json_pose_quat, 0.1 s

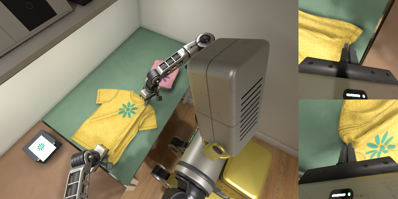R 422 -122 795, 6 26 -96, 22 94 27, 3. L 410 249 795, 1 -27 -96, -3 96 -27, 3. Base. Camera 137 228 1595, 31 -41 -86, -81 -58 -2
{"right": {"position": [0.422, -0.122, 0.795], "rotation": [0.017, 0.112, 0.984, 0.136], "gripper": 0.003}, "left": {"position": [0.410, 0.249, 0.795], "rotation": [0.004, -0.018, 0.990, -0.138], "gripper": 0.003}, "base": [0.000, 0.000, 0.000]}

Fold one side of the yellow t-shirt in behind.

{"right": {"position": [0.424, -0.121, 0.797], "rotation": [0.014, 0.108, 0.984, 0.142], "gripper": 0.002}, "left": {"position": [0.412, 0.248, 0.797], "rotation": [0.003, -0.018, 0.990, -0.139], "gripper": 0.002}}
